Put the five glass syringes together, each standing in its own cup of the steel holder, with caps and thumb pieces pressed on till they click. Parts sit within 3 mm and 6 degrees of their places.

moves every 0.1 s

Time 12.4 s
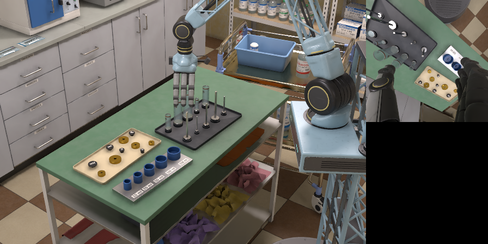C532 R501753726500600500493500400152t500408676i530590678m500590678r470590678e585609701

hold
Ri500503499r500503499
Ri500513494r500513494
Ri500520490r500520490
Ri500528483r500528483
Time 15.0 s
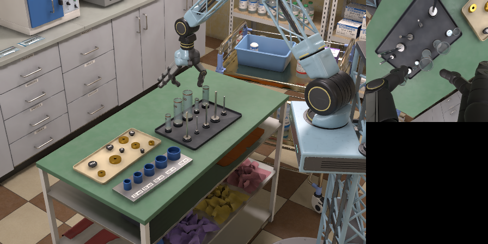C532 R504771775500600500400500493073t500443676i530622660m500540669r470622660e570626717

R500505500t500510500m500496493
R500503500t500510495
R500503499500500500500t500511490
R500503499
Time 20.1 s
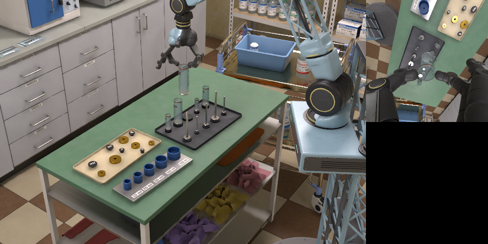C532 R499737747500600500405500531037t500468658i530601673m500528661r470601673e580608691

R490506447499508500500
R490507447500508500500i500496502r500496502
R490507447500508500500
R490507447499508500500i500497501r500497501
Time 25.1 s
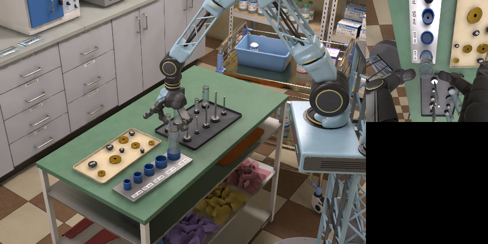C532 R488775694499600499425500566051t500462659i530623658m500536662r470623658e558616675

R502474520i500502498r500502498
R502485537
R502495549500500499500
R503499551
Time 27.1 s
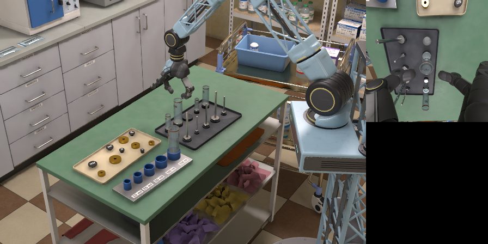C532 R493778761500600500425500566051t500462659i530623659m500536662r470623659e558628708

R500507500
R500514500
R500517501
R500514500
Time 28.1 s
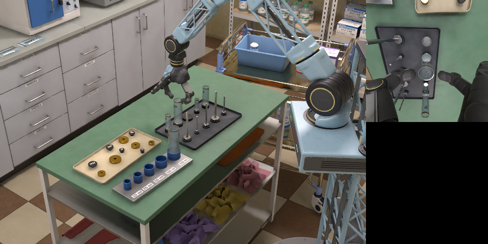C532 R493785761500600500425500566047t500464659i530622659m500534661r470622659e555632710

Rm500495499
Rm500495500
Rm500495500
Rt500504500m500495500
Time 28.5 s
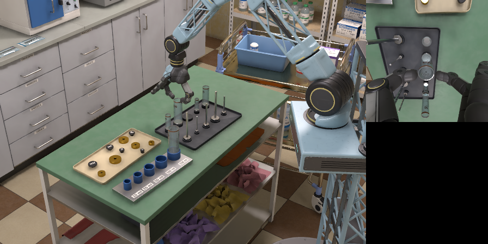C532 R493785761500600500425500566039t500467657i530622660m500529660r470622660e555632710

Rt500506501m500495500
Rm500495500
Rt500504500m500495500
Rt500500499m500497499
Rt500504497i500499500m500491496r500499500
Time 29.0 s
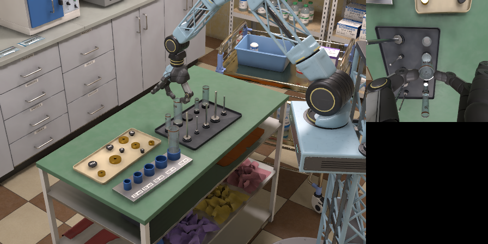C532 R493784761500600500425500566031t500470659i530622660m500525661r470622660e555632710

Rt500508496i500496503m500486493r500496503
Rt500509495i500493506m500485492r500493506
R500499500t500511495i500494505m500483492r500494505
R500498500i500495503r500495503
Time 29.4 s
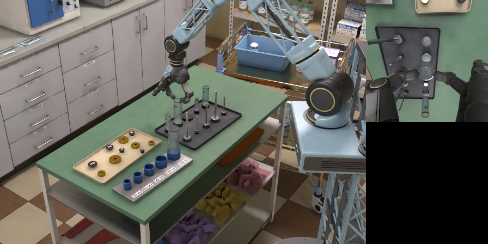C532 R493784761500600500425500566031t500470658i530613667m500524660r470613667e555632710

R500497500i500496503r500496503
R500489499i500498501r500498501
R500476499
R500462496
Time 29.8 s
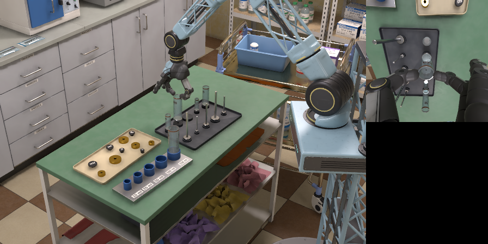C532 R492777761500600500425500566031t500470658i530608670m500524660r470608670e557629709

R499451492i500496502r500496502
R497449484i500494503r500494503
R495452474
R493460464i500494503r500494503e516479476
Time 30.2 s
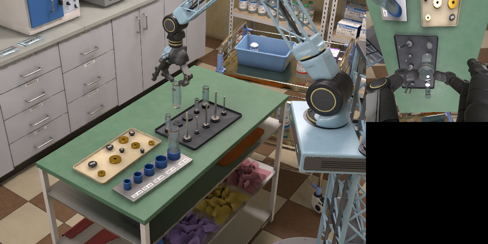C532 R491757752500600500425499566031t500470658i530603673m500524660r470603673e565619699

R491468457i500494503r500494503
R490475453
R490481449i500495502r500495502
R489484448
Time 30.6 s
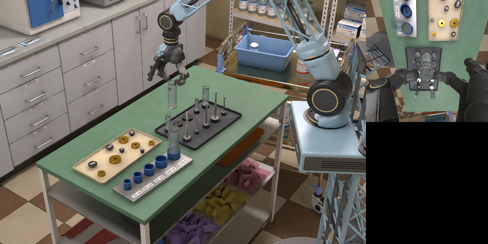C532 R487747734500600501425499566031t500470659i530597675m500524660r470597675e570611688

R490485448
R489485448
R490485448
R490486448
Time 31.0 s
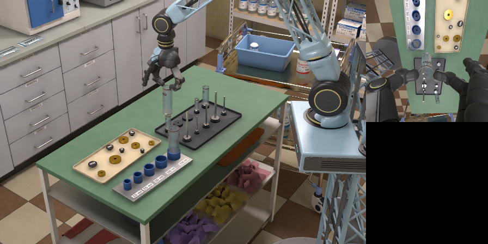C532 R482740709500600501425500566031t500470658i530595676m500524660r470595676e573607677

R489487448
R489493449
R490503451
R492515459
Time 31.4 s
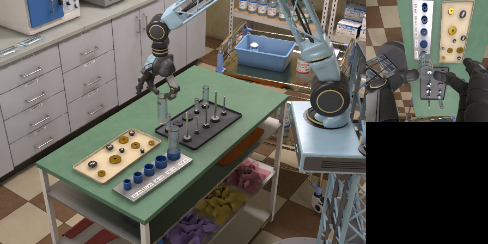C532 R477739687500600501425500566031t500470658i530595676m500524660r470595676e573606669

R494527469
R496536480
R498539489
R499538496
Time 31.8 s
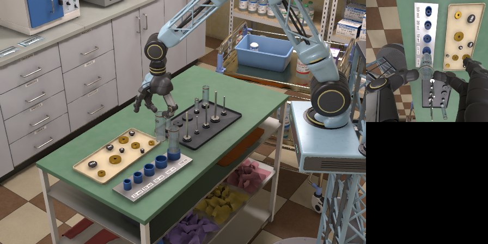C532 R476755679500600500425500566031t500470659i530595676m500524660r470595676e565610667

R500537499
R500531500
R500523500
R501515500
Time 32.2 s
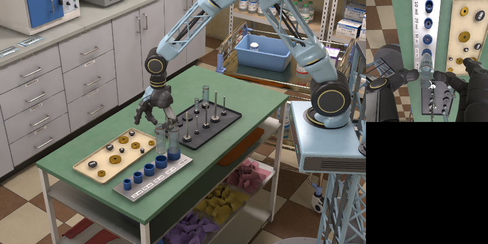C532 R476767679500600500425500566031t500470659i530595676m500524660r470595676e557615668

R501511500
R500508500
hold
hold
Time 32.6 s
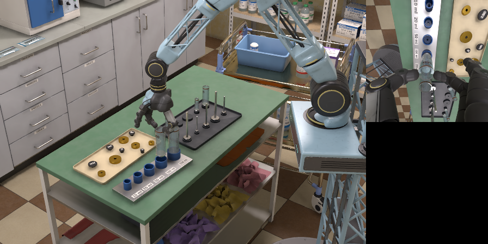C532 R476770679500600500425500566031t500470659i530595676m500524660r470595676e555617668

hold
hold
R500507501
R500514501499500499500
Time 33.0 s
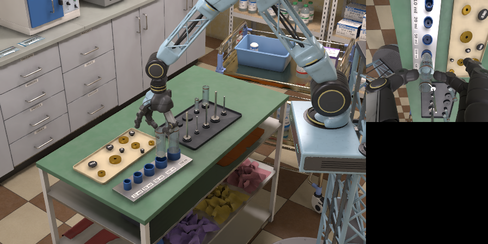C532 R476772679500600500425500566031t500470659i530595676m500524660r470595676e554617668

R500515501
R499511501
R500510500
R500511500
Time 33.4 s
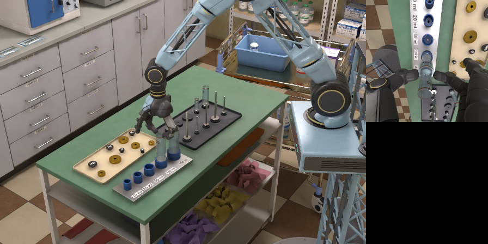C532 R476778679501600499425501566031t500470659i530595676m500524660r470595676e551620670

R500513501
R500512501
R500507500
Rm500484493
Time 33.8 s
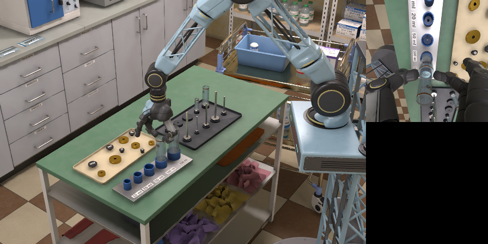C532 R475782680501600499425501566031t500470659i530595676m500524660r470595676e548623670

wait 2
R500501500t500509496m500488495
Rt500503499m500496499
Rt500499500m500500501
Rm500501500
Rt500499500
Rt500498500m500502500
Rt500496500m500504500
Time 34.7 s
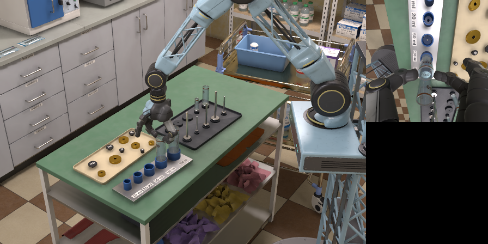C532 R476782680501600499425501566033t500469658i530595676m500525660r470595676e548623670

Rt500492500i500510495m500509500r500510495
Rt500496500i500519489m500507500r500519489
Rt500499500i500520488m500504500r500520488
Ri500518488r500518488
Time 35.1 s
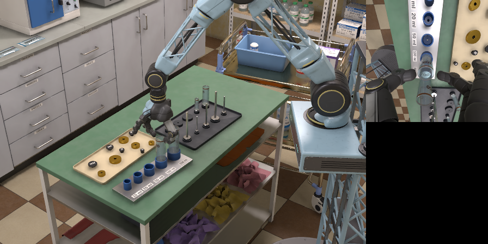C532 R476782680501600499425501566046t500464658i530611667m500533660r470611667e548623670

Ri500511492r500511492
Rt500501500i500508494r500508494
Ri500505496r500505496
hold
hold
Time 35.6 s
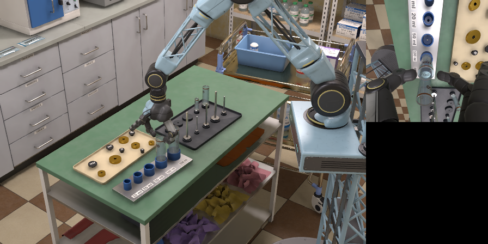C532 R476782680501600499425501566044t500465658i530624657m500533660r470624657e548623670

R500497500
R501483501e511492502
R502469505e519485503
R510473522e520486509
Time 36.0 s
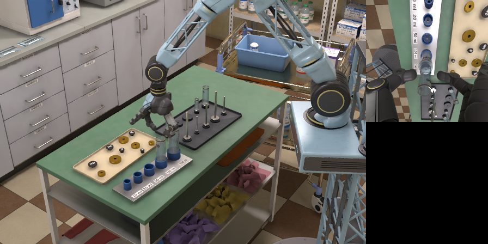C532 R476773681500600499424501565044t500465658i530625657m500533660r470625657e552619671

R516488539e516491517
R520499549e512496523
R521501551e510497525
R521501550e510499524
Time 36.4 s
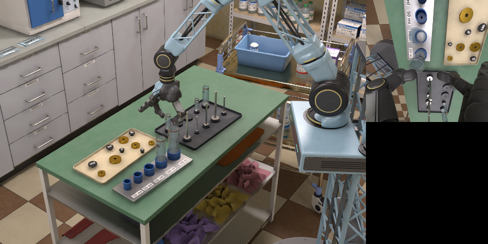C532 R485772702501600499424501566044t500465658i530625657m500533660r470625657e558617679

R521502550e510500524
R521503551e509501524
R521502551501500500500e509501523
R521502550
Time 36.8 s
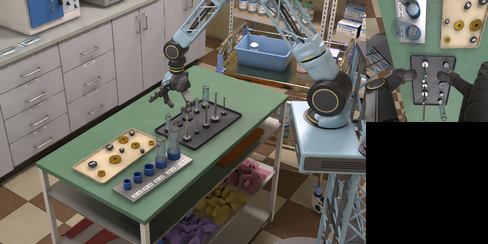C532 R494773724501600499424501565044t500465658i530625657m500533660r470625657e563617690

R521502549
R520502550
R520501551
R520501550
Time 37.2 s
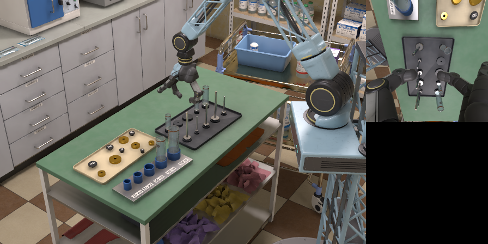C532 R503774746500600499424501565044t500465658i530625657m500533660r470625657e566619701

R521502550
R521502550
R521502550
R521501550
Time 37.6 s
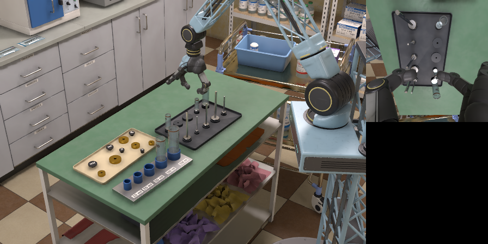C532 R512775767501600499424501566044t500465658i530625657m500533660r470625657e570622711

R521502550
R521502550
R521502550
R520504549
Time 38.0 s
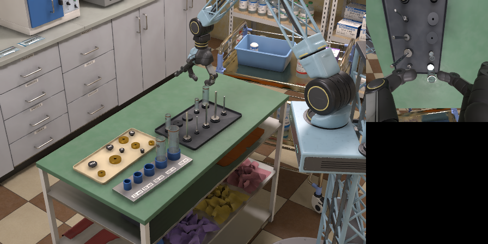C532 R520775786501600499424501565044t500465658i530625657m500533660r470625657e574627723

R519508546501500501500e511515528
R513517533
R508523518
R502516505
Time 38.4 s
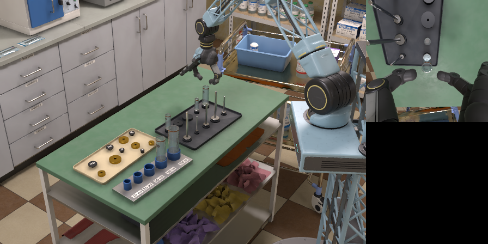C532 R526782801500600499424500565044t500465658i530625657m500533660r470625657e577634733

R500505501
hold
hold
R500508499
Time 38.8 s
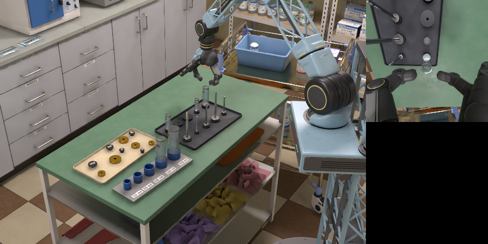C532 R526784801500600500424500565044t500465658i530625657m500533660r470625657e576634734

R500514500
R500516500
R500514500
R501508499
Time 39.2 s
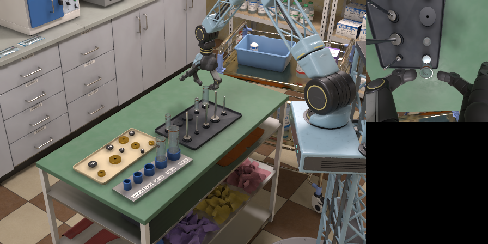C532 R526790801500600500424500565044t500465658i530625657m500533660r470625657e574638736

hold
R500500500
hold
Rt500504500m500498500
Rt500507500m500495500
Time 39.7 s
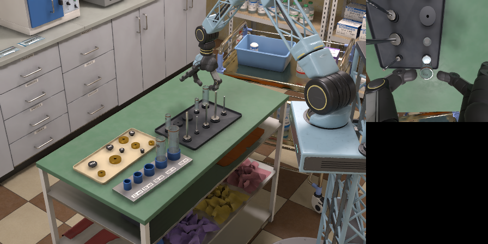C532 R526790801500600500424500565042t500467658i530625657m500532660r470625657e574638736

Rm500495500
Rt500505500m500495500
Rt500503500m500495500
Rt500502500m500495500
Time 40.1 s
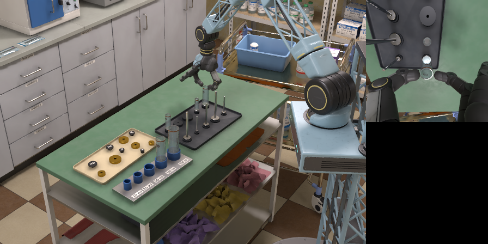C532 R526790801500600500424500565031t500472658i530625657m500526660r470625657e574638736

Rt500503500m500495500
Rm500495500
Rt500504499m500495500
Rt500500498m500497498
Rt500502498i500498502m500495497r500498502
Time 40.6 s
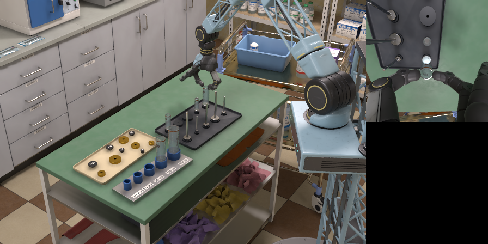C532 R526790801500600500424500565025t500474659i530625657m500522661r470625657e574638736

R500500500t500503498i500496503m500494497r500496503
R500498500t500505498i500495504m500494498r500495504
R500497500i500496504m500493498r500496504
R500494500i500493506m500493497r500493506
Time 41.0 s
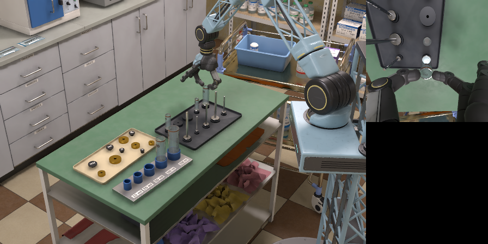C532 R526789801500600500424500565025t500473658i530619662m500521660r470619662e574638736

R500483499t500506497i500492506m500491496r500492506
R500469498t500507497i500495504r500495504
R497455494m500490496
R495449487t500508497i500498502m500489495r500498502
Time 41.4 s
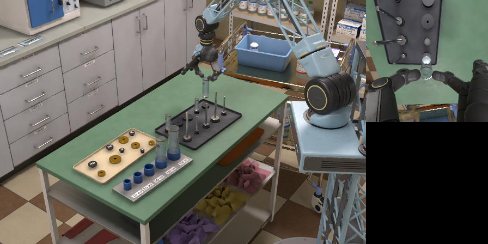C532 R525775800499600500424499566024t500474658i530614666m500521660r470614666e577631731

R490451477
R485458467t500509496i500499501m500487494r500499501
R480469459
R479479453t500510495i500500499m500485493r500500499
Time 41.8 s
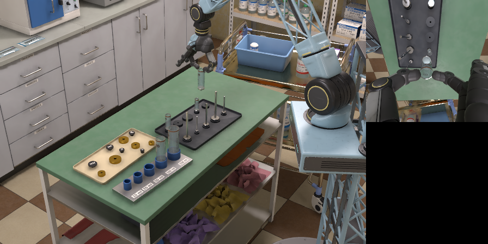C532 R519759785500600501424499566024t500474659i530612668m500521661r470612668e580620717

R478486451
R477489450t500511495i500497502m500483492r500497502
R477491449t500511494i500492505m500483491r500492505
R477491449
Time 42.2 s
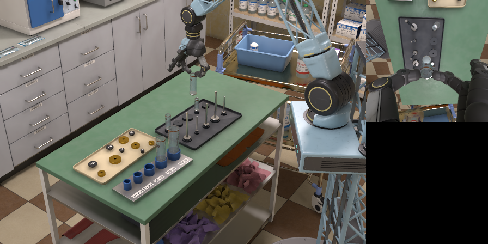C532 R509754763500600501424499566024t500474659i530606671m500521661r470606671e578614704

R477491449
R477491449i500496502r500496502e498492480
R477491449
R477491450i500497502r500497502
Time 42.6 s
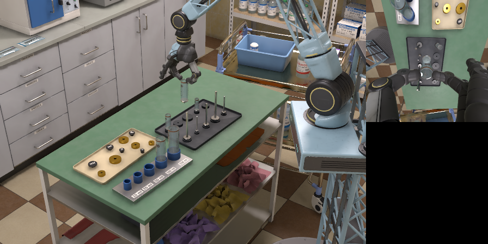C532 R500751744500600501425500566024t500474659i530601674m500521661r470601674e577610694

R477491449i500497501r500497501
R476491449
R477491449
R477491449i500497501r500497501
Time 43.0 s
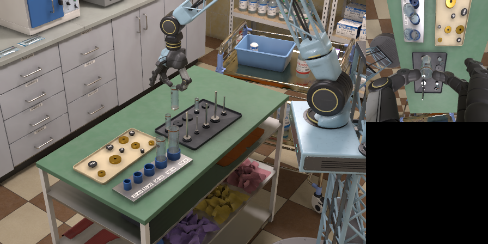C532 R488746719500600501424500566024t500474659i530598675m500521661r470598675e575608685

R477491449
R477491450
R477491450
R477492449
